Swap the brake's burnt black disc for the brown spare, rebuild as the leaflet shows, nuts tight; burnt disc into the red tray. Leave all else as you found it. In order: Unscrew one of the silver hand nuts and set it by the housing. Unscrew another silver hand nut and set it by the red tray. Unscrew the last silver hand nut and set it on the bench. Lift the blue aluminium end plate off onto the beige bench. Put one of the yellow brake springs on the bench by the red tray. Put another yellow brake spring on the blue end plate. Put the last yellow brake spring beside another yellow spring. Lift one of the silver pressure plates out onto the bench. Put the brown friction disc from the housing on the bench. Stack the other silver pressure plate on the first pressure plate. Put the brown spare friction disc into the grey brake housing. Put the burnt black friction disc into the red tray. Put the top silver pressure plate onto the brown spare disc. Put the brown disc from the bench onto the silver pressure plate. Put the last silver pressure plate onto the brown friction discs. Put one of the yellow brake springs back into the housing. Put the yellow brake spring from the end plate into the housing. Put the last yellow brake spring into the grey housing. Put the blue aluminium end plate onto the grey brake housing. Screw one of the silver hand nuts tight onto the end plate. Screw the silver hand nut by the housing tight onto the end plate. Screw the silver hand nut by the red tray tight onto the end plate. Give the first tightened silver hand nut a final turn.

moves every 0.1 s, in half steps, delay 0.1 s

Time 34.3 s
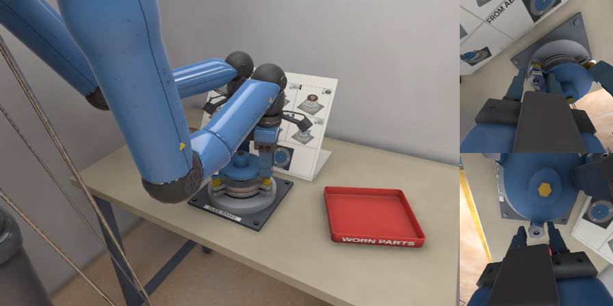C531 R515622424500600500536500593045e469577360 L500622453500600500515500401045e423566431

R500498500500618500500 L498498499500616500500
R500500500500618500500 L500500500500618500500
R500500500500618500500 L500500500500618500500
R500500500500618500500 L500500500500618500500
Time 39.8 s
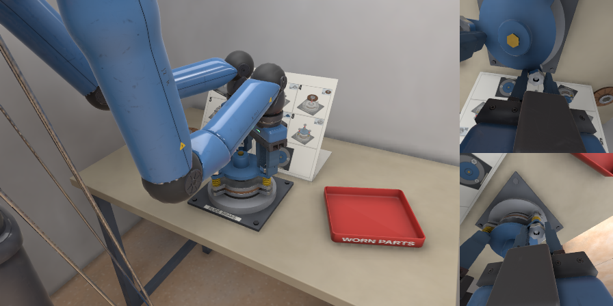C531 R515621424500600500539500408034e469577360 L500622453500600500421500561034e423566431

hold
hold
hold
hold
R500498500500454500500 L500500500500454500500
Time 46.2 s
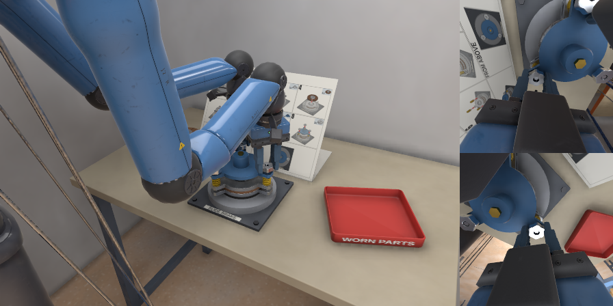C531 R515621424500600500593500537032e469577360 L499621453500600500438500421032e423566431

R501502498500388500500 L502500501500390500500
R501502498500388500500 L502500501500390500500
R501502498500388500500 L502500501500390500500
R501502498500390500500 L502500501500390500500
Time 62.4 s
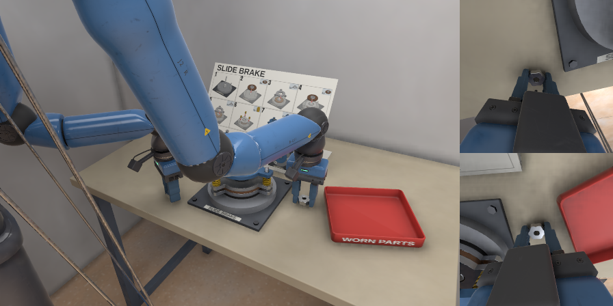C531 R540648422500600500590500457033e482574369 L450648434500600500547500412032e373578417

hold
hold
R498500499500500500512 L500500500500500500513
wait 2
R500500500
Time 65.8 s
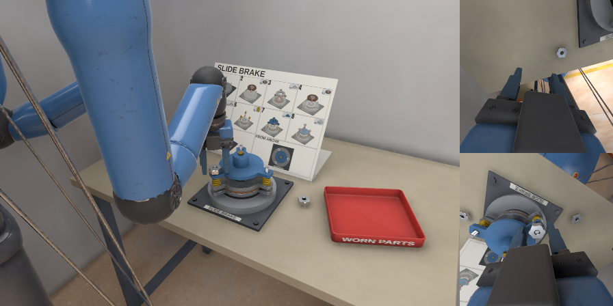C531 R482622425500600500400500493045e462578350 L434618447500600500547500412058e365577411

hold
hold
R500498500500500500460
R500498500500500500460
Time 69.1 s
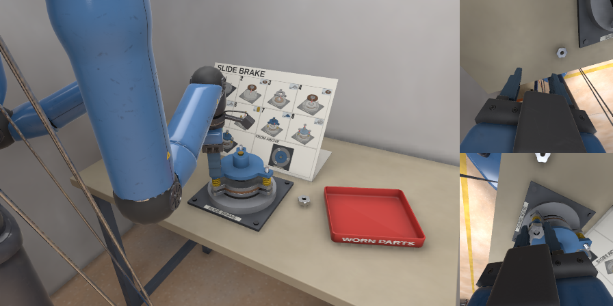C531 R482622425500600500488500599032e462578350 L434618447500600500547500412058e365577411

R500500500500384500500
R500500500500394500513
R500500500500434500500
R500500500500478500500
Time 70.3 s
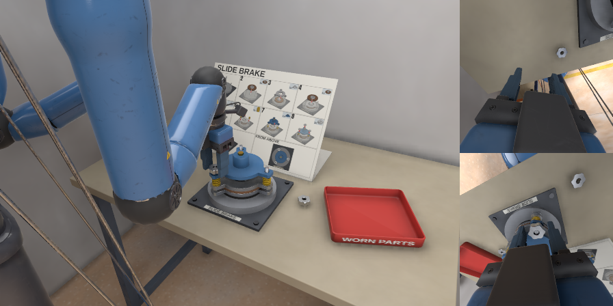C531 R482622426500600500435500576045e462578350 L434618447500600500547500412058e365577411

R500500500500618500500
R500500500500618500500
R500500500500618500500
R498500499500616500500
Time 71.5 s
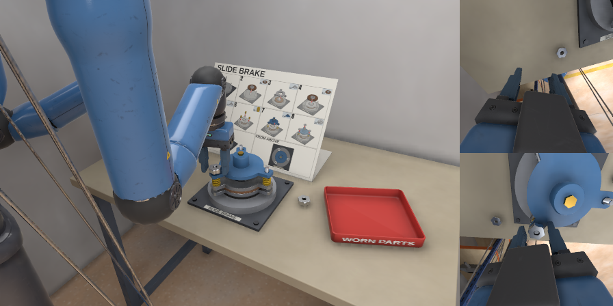C531 R482622426500600500592500460045e462578350 L434618447500600500547500412058e365577411

R500500500500618500500
R500500500500616500500
R500498500500616500500
R500498500500618500500
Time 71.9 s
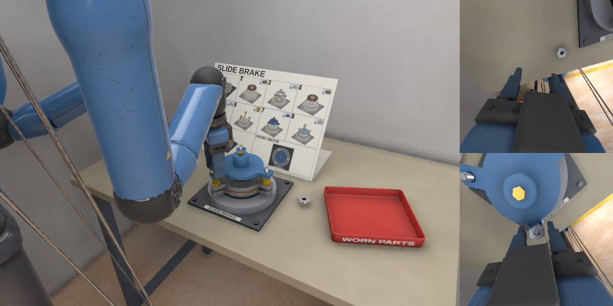C531 R482622425500600500526500403045e462578350 L434618447500600500547500412058e365577411

R500500500500618500500
R500500500500614500460
R500500500500590500460
R500500500500564500460
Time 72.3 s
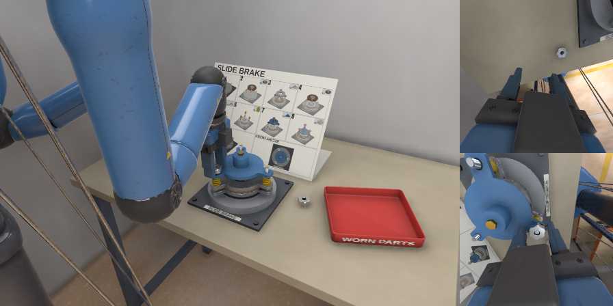C531 R482622425500600500451500413045e462578350 L434618447500600500547500412058e365577411

R500500500500534500500
hold
hold
hold
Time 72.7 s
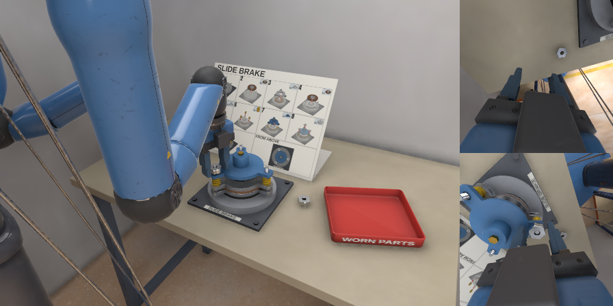C531 R482622426500600500420500440045e462578350 L434618447500600500547500412058e365577411

R500498500501500498467
hold
hold
R500498500502452501500
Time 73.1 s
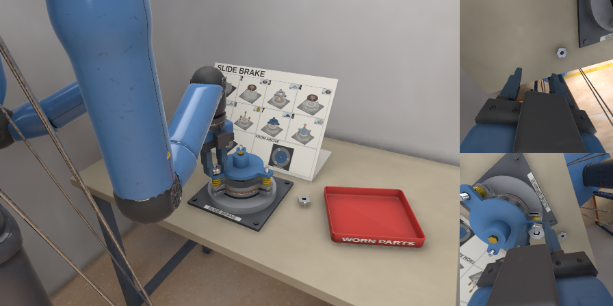C531 R482622425500600499420500440033e462578350 L434618447500600500547500412058e365577411

R500498500502404501500
R500498500501390498500
R500498500501388498500
R500498500500388500500
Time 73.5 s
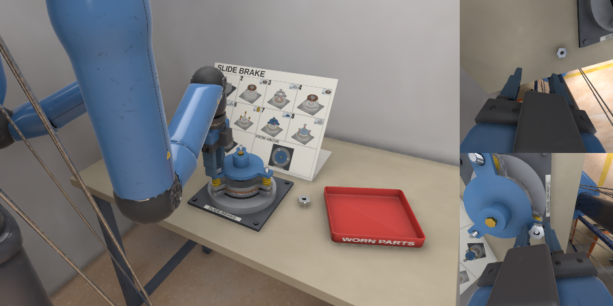C531 R482622425500600500465500406033e462578350 L434618447500600500547500412058e365577411

R500498500500388500500
R500498500500388500500
R500498500500388500500
R500498500500388500500
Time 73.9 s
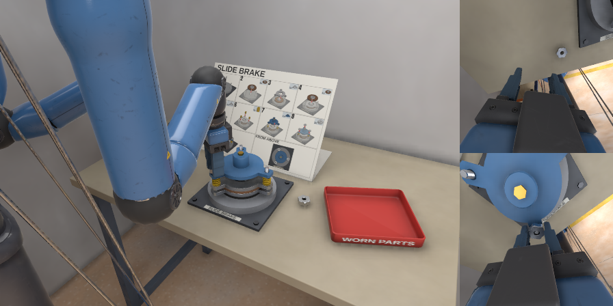C531 R482622425500600500548500412033e462578350 L434618447500600500547500412058e365577411

R500498500500386500500
R500498500500386500500
R500498500500388500500
R500498500500388500500
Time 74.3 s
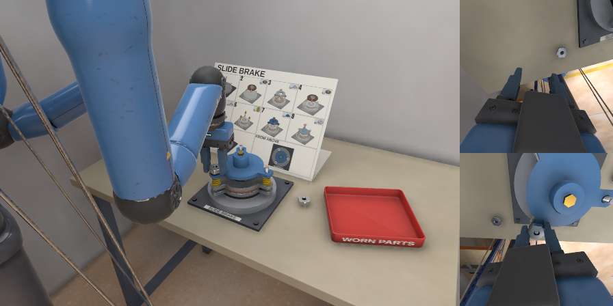C531 R482622425500600500598500480033e462578350 L434618447500600500547500412058e365577411

R500498500500388500500
R500498500500388500500
R500498500500388500500
R500498500500388500500
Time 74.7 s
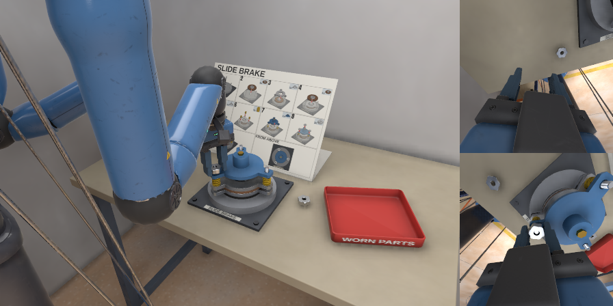C531 R482622425500600500580500560033e462578350 L434618447500600500547500412058e365577411

R500498500500388500500
R500498500500388500500
R500498500500388500500
R500498500500388500500
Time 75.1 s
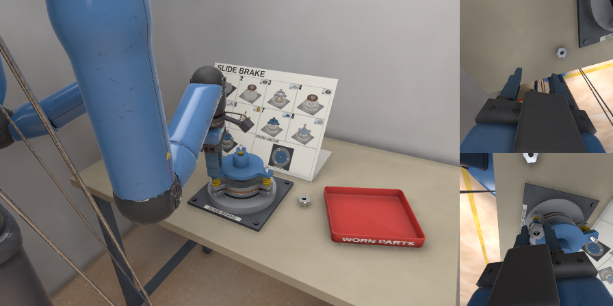C531 R482622425500600500507500600033e462578350 L434618447500600500547500412058e365577411

R502498501500388500500
R502498501500388500500
R502498501501394498513
R502500501501434498500
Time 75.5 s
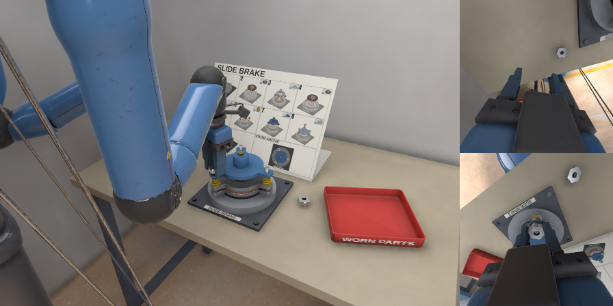C531 R482622425500600500429500571033e462578350 L434618447500600500547500412058e365577411

R500500500500478500500
hold
hold
hold
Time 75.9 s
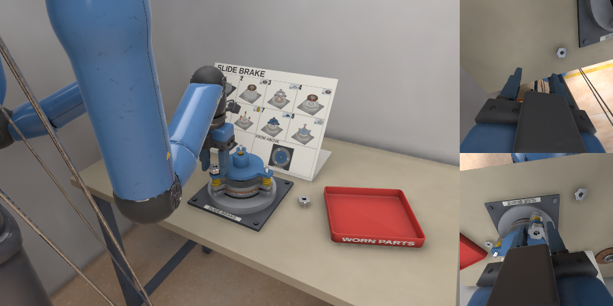C531 R482622425500600500412500547046e462578350 L434618447500600500547500412058e365577411

R500498500500508500500
R500498500500550500500
R500500500500594500500
R500500500500612500500
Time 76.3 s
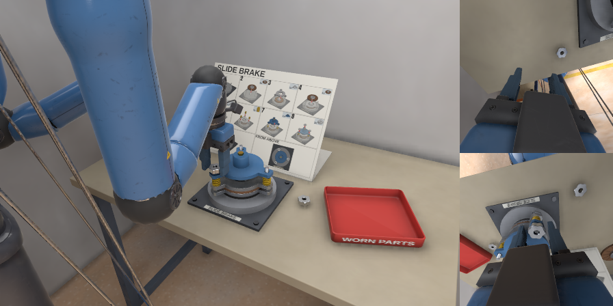C531 R482621426500600500421500561046e462578350 L434618447500600500547500412058e365577411

R500500500500616500500
R500500500500618500500
R500500500500618500500
R499500497500618500500
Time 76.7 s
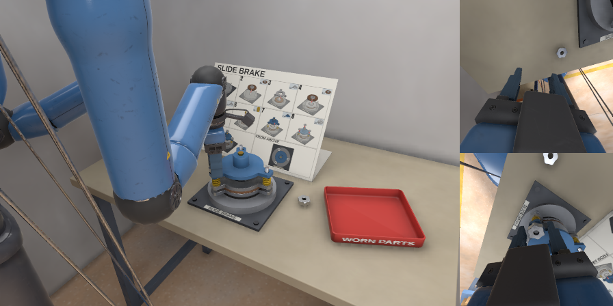C531 R482622426500600500496500600046e462578350 L434618447500600500547500412058e365577411

R499500497500618500500
R500498500499618502500
R499498502499616502500
R500500500500618500500
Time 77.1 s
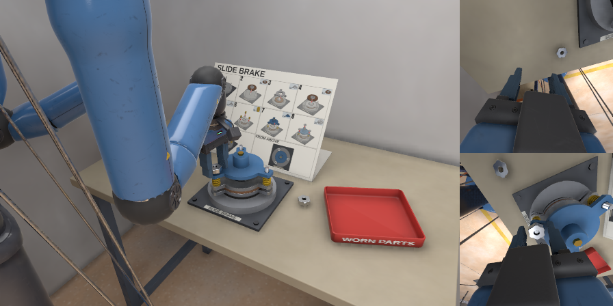C531 R482622425500600500576500565046e462578350 L434618447500600500547500412058e365577411

R500500500500618500500
R500500500500616500500
R500500500500616500500
R500500500500618500500
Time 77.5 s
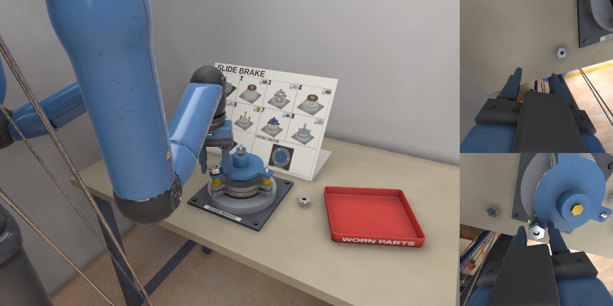C531 R482622425500600500598500482046e462578350 L434618447500600500547500412058e365577411

R500498500500618500500
R500498500500618500500
R500500500500616500500
R500500500500616500500
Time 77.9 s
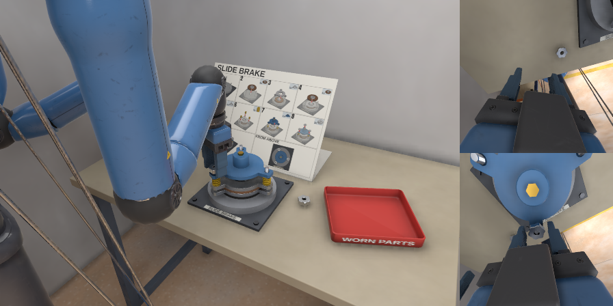C531 R482621425500600500547500412046e462578350 L434618447500600500547500412058e365577411

R500500500502618501500
R500500500502618501500
R500500500500612500460
R500498500500592500460
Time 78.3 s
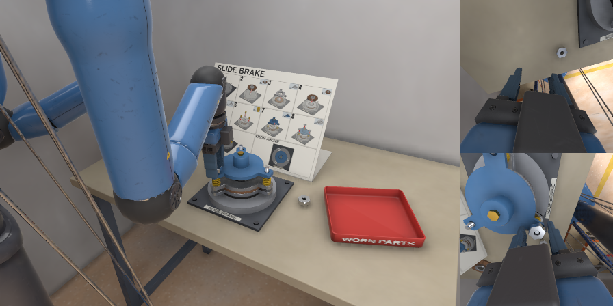C531 R482622425500600500460500408046e462578350 L434618447500600500547500412058e365577411

R498498499500564500460
R498500499500532500463
R500500500500510500500
hold
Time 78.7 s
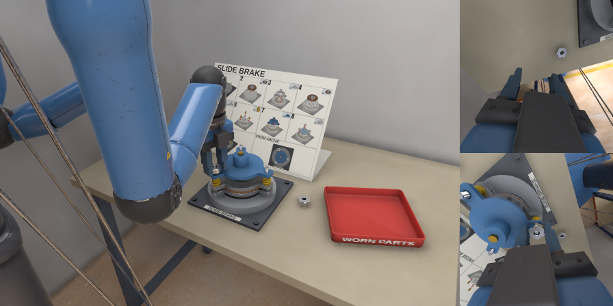C531 R482622425500600500421500439033e462578350 L434618447500600500547500412058e365577411

hold
hold
hold
R500500500500452500500
R500500500500404500500
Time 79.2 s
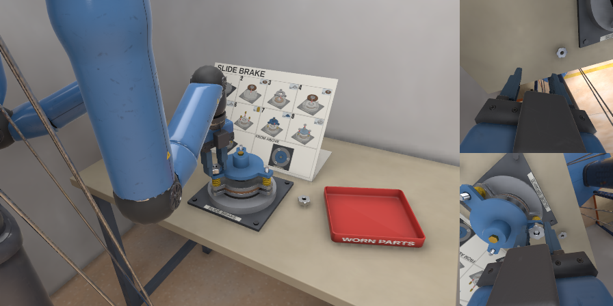C531 R482622425500600500423500436033e462578350 L434618447500600500547500412058e365577411

R500500500500390500500
R500500500500388500500
R500500500500388500500
R500500500500388500500
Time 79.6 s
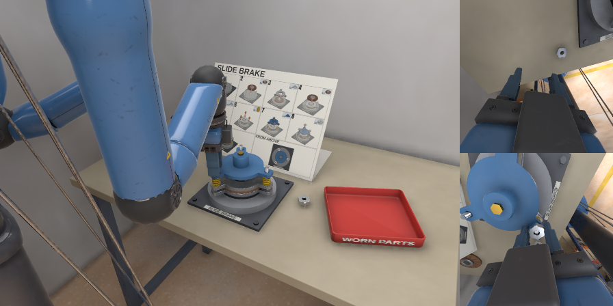C531 R482621425500600500497500400033e462578350 L434618447500600500547500412058e365577411

R500500500500388500500
R500500500500388500500
R500500500500388500500
R500500500500388500500
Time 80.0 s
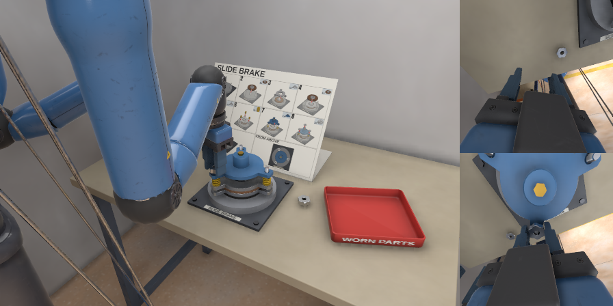C531 R482621425500600500573500432033e462578350 L434618447500600500547500412058e365577411

R500500500500388500500
R500500500500388500500
R500500500500386500500
R500500500500388500500
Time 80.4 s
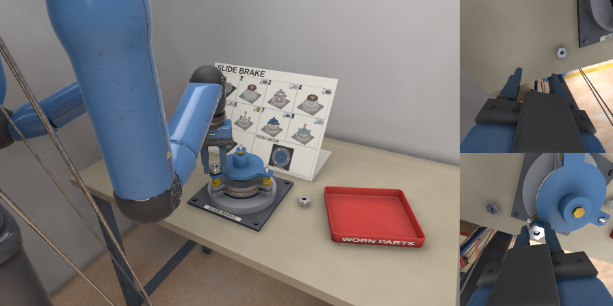C531 R482621425500600500599500511033e462578350 L434618447500600500547500412058e365577411

R500500500500388500500
R500500500500388500500
R500500500500388500500
R500500500500386500500
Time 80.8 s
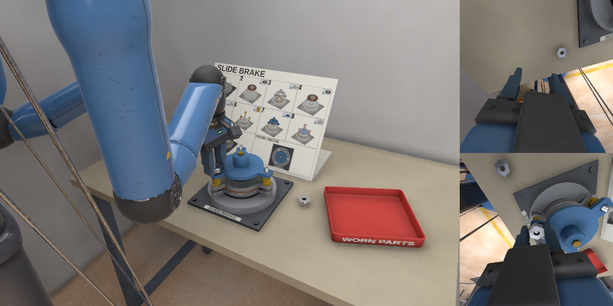C531 R482621425500600500557500582033e462578350 L434618447500600500547500412058e365577411

R502500501500386500500
R502500501500388500500
R502500501500388500500
R502500501500388500500
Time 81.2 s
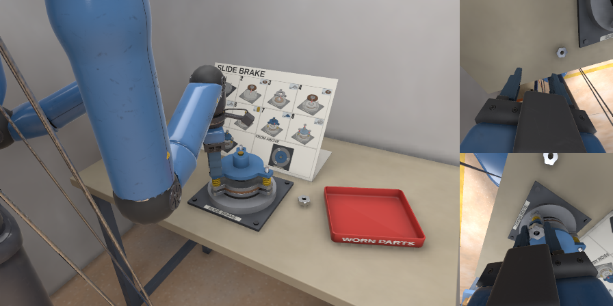C531 R482621425500600500475500597033e462578350 L434618447500600500547500412058e365577411

R502500501500388500500
R502500501500396500512
R502500501500436500500
R502500501500478500500
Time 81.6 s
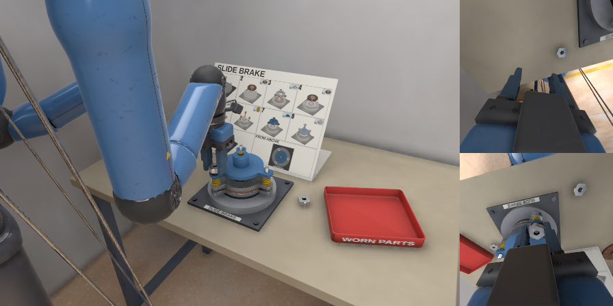C531 R482621425500600500414500551033e462578350 L434618447500600500547500412058e365577411

hold
R500500500500508500500
R498500499500550500500
R498498499500594500500
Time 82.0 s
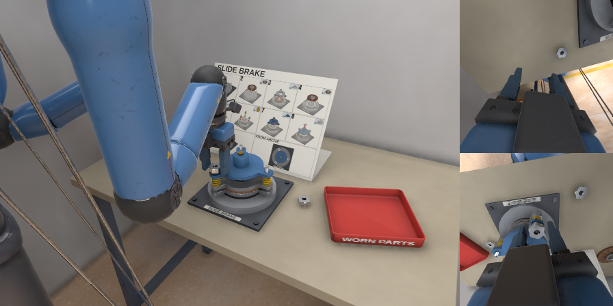C531 R482621426500600500416500554045e462578350 L434618447500600500547500412058e365577411

R500498500500614500500
R500500500500618500500
R500500500500618500500
R500500500500616500500
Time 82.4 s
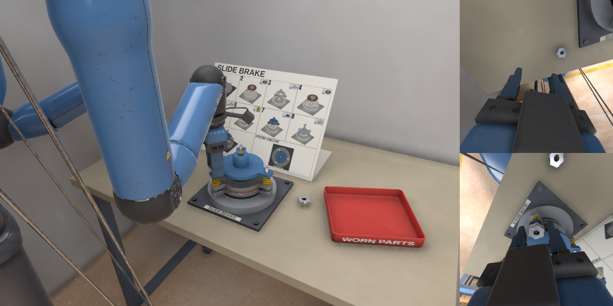C531 R482621425500600500485500599045e462578350 L434618447500600500547500412058e365577411

R500500500500618500500
R498500499500618500500
R498500499500616500500
R500500500499616502500
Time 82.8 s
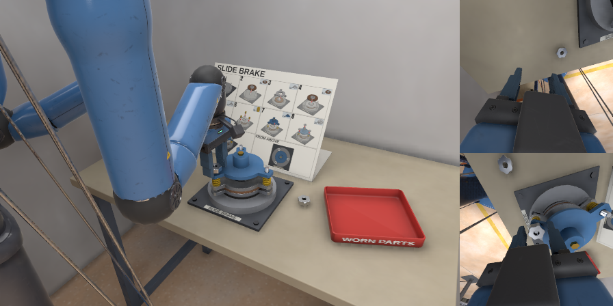C531 R482621425500600500568500573045e462578350 L434618447500600500547500412058e365577411

R500500500499618502500
R500498500500618500500
R500498500500618500500
R500500500500618500500
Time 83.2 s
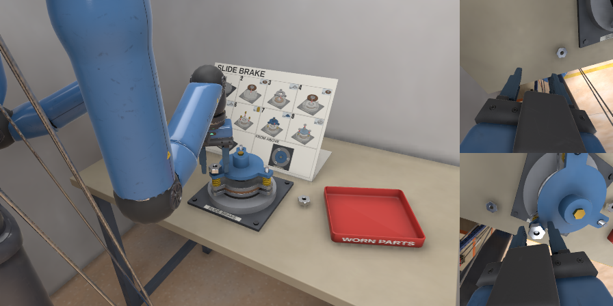C531 R482621425500600500600500493045e462578350 L434618447500600500547500412058e365577411

R500500500500618500500
R500500500500616500500
R500500500500616500500
R500500500500618500500
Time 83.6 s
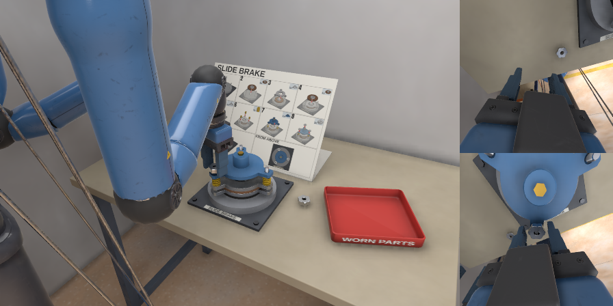C531 R482621425500600500557500418045e462578350 L434618447500600500547500412058e365577411

R500498500500618500500
R500498500500618500500
R500500500500618500500
R500500500500612500460
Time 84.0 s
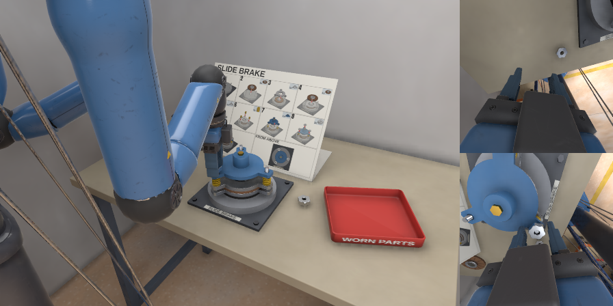C531 R482621426500600500471500404045e462578350 L434618447500600500547500412058e365577411

R500500500500590500460
R500500500500564500460
R500500500500534500500
hold
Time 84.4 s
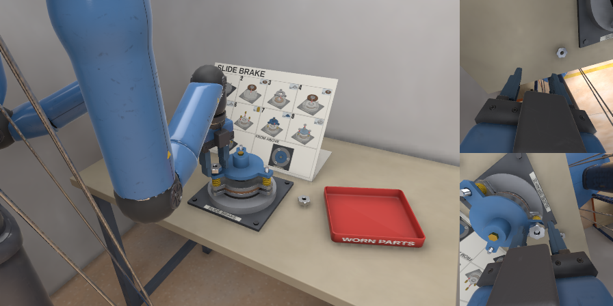C531 R482621426500600500421500438040e462578350 L434618447500600500547500412058e365577411

R500498500501502498467
hold
hold
hold
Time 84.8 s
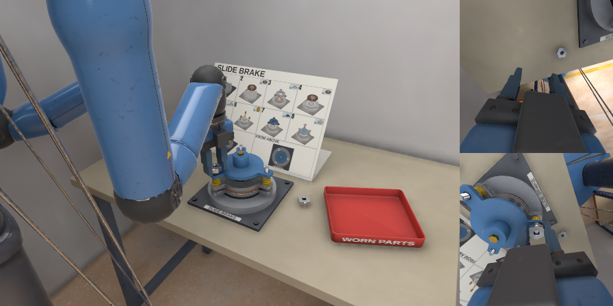C531 R482621425500600500420500440033e462578350 L434618447500600500547500412058e365577411

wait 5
R500498500500452500500
R500496500500404500500
R500496500500388500500
R500496500502388501500
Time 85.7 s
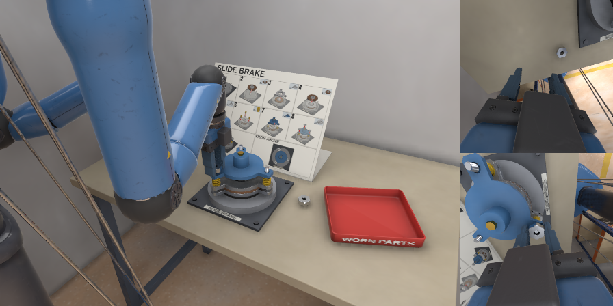C531 R482621425500600499456499410033e462578350 L434618447500600500547500412058e365577411

R500496500502388501500
R500496500500388500500
R500496500501388498500
R500496500500388500500
